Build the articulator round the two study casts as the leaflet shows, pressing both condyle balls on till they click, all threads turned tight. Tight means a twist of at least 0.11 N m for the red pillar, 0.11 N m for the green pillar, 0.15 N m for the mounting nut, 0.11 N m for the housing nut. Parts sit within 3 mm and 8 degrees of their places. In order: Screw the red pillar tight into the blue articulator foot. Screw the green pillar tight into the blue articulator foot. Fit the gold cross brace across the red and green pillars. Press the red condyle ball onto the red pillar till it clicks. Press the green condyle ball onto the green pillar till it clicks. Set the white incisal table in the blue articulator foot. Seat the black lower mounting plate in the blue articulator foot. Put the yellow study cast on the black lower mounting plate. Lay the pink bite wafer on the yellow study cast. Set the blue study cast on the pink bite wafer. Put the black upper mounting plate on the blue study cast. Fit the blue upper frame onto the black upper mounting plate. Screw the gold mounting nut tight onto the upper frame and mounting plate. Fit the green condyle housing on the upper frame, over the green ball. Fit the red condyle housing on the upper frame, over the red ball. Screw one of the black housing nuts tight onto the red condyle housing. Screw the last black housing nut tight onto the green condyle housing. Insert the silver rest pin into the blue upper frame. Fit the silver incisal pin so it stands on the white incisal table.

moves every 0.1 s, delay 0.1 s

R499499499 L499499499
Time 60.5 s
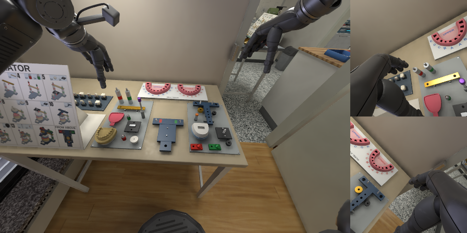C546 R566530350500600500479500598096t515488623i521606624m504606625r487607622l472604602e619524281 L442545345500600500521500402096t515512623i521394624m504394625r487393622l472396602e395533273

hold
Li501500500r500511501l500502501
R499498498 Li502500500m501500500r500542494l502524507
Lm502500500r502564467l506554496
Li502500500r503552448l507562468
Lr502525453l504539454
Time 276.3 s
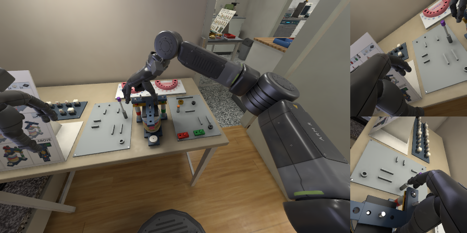C547 R470568340499600497400500506096t515490623i524604625m506604625r490541563l478539556e565540315 L424553290500600501537501407074t515498624i524409626m507408625r490460566l479461559e371521221

hold
Rr500500502l501500502
hold
hold
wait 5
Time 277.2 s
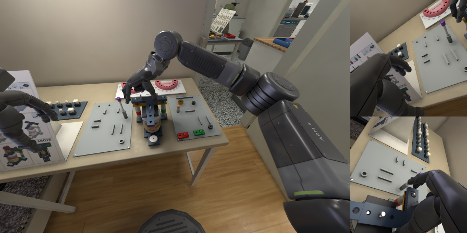C547 R470568340499600497400500507096t515490623i524604625m506604625r490541566l479539559e565540315 L424553290500600501537501407074t515498624i524409626m507408625r490460566l479461559e371521221

hold
R501489499
R502479500t500507501i500498500m500497500
R504467501t500513501i500492500m500492500e496481498
R508465505t500516501i500488500m500488500
R521476516t500513500i500488500m500488500
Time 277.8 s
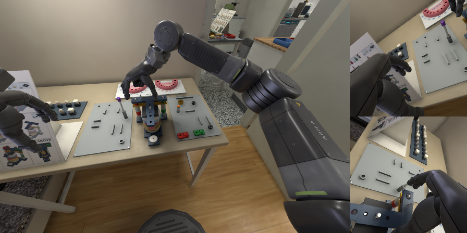C547 R470562340499600497400500506089t515496624i523600626m506601625r490541566l479539559e564536315 L424553290500600501537501407074t515498624i524409626m507408625r490460566l479461559e371521221

R533495526501500500500t500513500i500488500m500488500
R541512533t500513500i500488500m500488500
R542520533t500508500i500488500m500488500
R542523533501499500500t500504500i500495500m500494500e518513499
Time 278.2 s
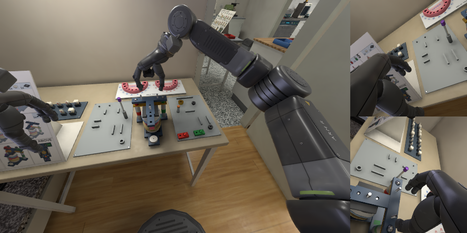C547 R481558349499600498400499506057t515513624i523584625m506585625r490541566l479539559e568536315 L424553290500600501537501407074t515498624i524409626m507408625r490460566l479461559e371521221

R541523532t500502500i500495500m500495500
R540523532i500499500m500499500
R540524532501500499500t500510499i500494500m500495499r500500498l500500499
R538526530t500501500i500499500m500499500r500499500l500500501
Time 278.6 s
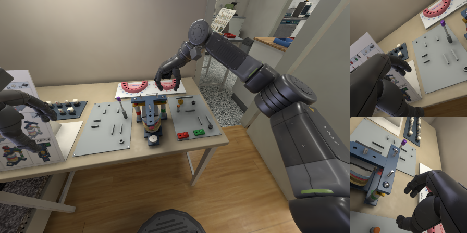C547 R497567362499600498400499505045t515518624i523577625m506578625r490541566l479539559e575541314 L424553290500600501537501407074t515498624i524409626m507408625r490460566l479461559e370521221

R534529526t500509499i500494499m500494499r500500498l500500499
R524532519501500500500t500495500i500501500m501500500r500500501l500500501
R514533511t500496500e503513499
R506529504
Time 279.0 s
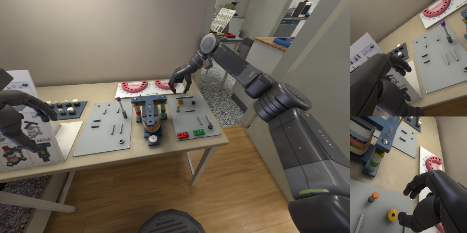C547 R509577372500600499400500506035t515524624i523573625m506574625r490540565l479539559e576547313 L424553290500600501537501407074t515498624i524409626m507408625r490460566l479461559e370521221

R503522500
R501512499i500501500
hold
hold
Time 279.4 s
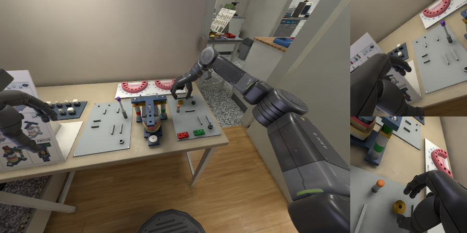C547 R511589374500600500400500506042t515518624i523575625m507575625r490541566l479539560e577551313 L424553290500600501537501407074t515498624i524409626m507408625r490460566l479461559e370521221

hold
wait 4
R500506499
R500513499501499500500
R500516498
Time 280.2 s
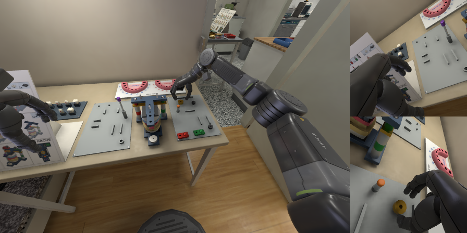C547 R511590375500600500400500506042t515518624i524576625m507575625r490541566l479539560e577551313 L424553290500600501537501407074t515498624i524409626m507408625r490460566l479461559e370521221

R501512499
R501507499
R500502499500500500500
R500499499
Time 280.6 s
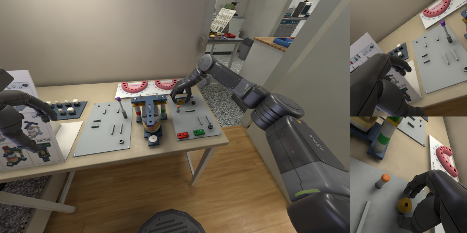C547 R511595374500600500400500505042t515518624i524576625m507575625r490541566l479539560e578554313 L424553290500600500537501407074t515498624i524409626m507408625r490460566l479461559e370521221

Rt500502500i500497500m500498500
Rt500505500i500495500m500496500
Ri500495500
Rt500504500i500495500m500496500
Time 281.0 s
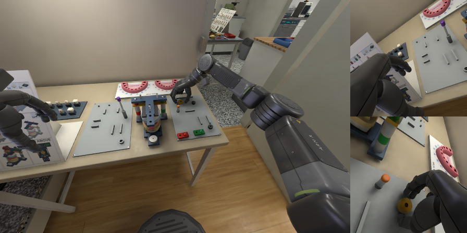C547 R511595375500600500400500505038t515520624i524573625m507574625r490541566l479539560e578554313 L424553290500600501537501407074t515498624i524409626m507408625r490460566l479461559e370521221

Rt500503500i500495500m500496500
Rt500503500i500495500m500496500
Rt500503500i500495500m500496500
Rt500503500i500495500m500496500
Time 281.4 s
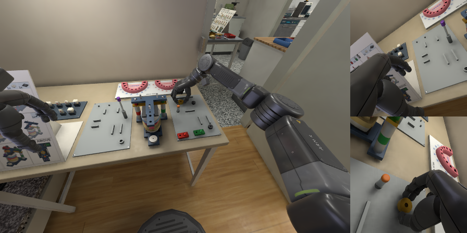C547 R511595375500600500400500505027t515525624i524566625m507568625r490541566l479539560e577554313 L424553290500600501537501407074t515498624i524409626m507408625r490460566l479461559e370521221

Rt500504500i500495500m500496500
Rt500499500i500499499m500496500
Rt500502500i500498499m499500500
Rt500508498i499495498m499498499r500500498l500500499
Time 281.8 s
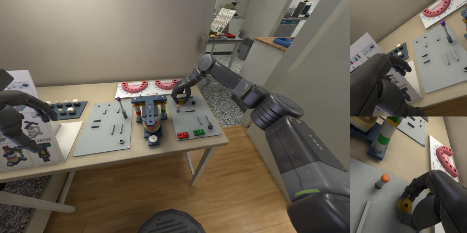C547 R511595375500600500400500505024t515525625i524564625m507564625r490541566l479539560e578554313 L424553290500600501537501407074t515498624i524409626m507408625r490460566l479461559e370521221

Rt501514497i499493499m499497499r500500497l501500497
Rt501511498i499495499
Rt501510498i499494499m500496499r500500497
Rm500495498r500500497l501500498
